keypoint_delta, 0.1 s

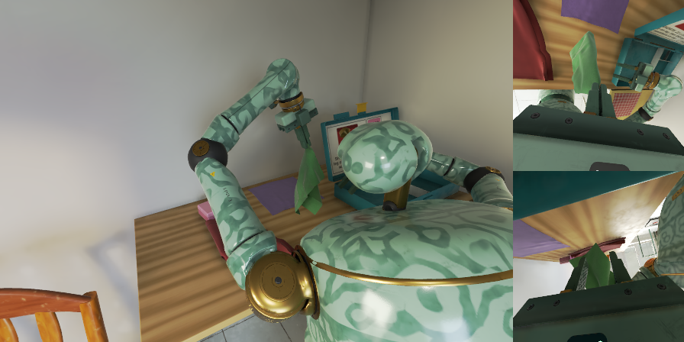R 284 425 776, -74 58 -34, 42 0 -91, 40. L 131 236 724, 31 94 14, 86 -34 39, 2. Base. Camera 544, -3 40 92, 100 8 0

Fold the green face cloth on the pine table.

R500500500500500500500500500 L500500500496502498504499502 B500500500
